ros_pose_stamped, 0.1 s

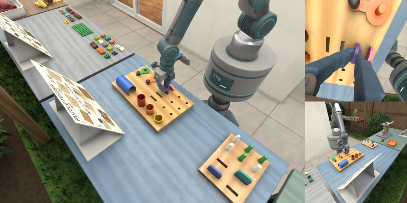R 477 -138 51, -2 2 -100, -100 3 2, 7. Base. Camera 948 294 729, -42 -47 -78, -76 65 1
pose: {position: {x: 0.4774, y: -0.1379, z: 0.0505}, orientation: {x: -0.696, y: 0.718, z: 0.012, w: 0.001}}
gripper: {position: 0.0066}
base: {forward: 0.0000, left: 0.0000, turn_left: 0.000}

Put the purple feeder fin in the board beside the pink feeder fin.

pose: {position: {x: 0.4772, y: -0.1376, z: 0.0494}, orientation: {x: -0.696, y: 0.718, z: 0.012, w: 0.001}}
gripper: {position: 0.0216}
base: {forward: -0.0002, left: -0.0001, turn_left: 0.000}
